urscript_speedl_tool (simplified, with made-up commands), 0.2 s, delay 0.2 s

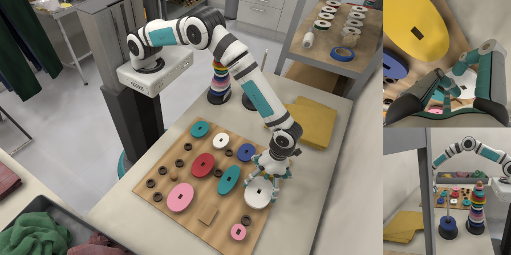R 285 793 429, -3 100 -4, -55 -5 -83, 123, tips 0 28 100, 26 -8 108, 53 72 145, -54 73 146, -26 -8 108. Base. Camera 842, 0 76 65, 100 0 0

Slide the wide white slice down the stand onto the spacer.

speedl(in_tool([-0.069, -0.117, -0.174, -0.01, 0.00, -0.10]), a=5)
rq_move(81)
set_thumb([0.000, 0.000, 0.000])
set_index([0.000, 0.000, 0.000])
set_middle([-0.007, -0.006, 0.002])
set_ring([0.006, -0.004, 0.000])
set_little([0.000, 0.000, 0.000])
set_base([0.000, 0.000, 0.00])
